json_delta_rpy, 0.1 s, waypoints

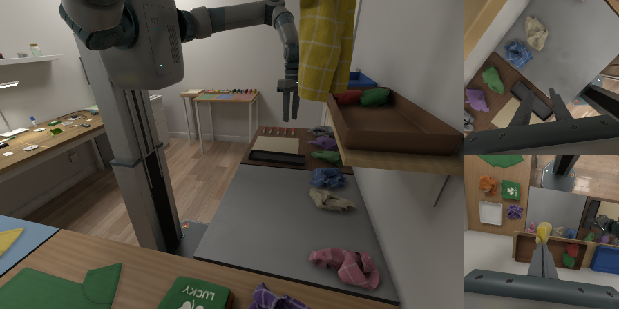R 629 -167 1473, 8 0 -100, 0 100 0, 2. L 560 192 1062, 0 0 -100, -64 -77 0, 41. Camera 591 -769 1377, -27 85 -46, 96 28 -5

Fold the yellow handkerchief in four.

{"right": {"position": {"x": 75.6, "y": -9.4, "z": 0.0}, "rotation": {"roll": -0.3, "pitch": -1.1, "yaw": -0.1}, "grip": 0.00}, "left": {"position": {"x": 0.9, "y": 0.4, "z": 0.7}, "rotation": {"roll": 0.0, "pitch": 0.1, "yaw": -0.8}}}
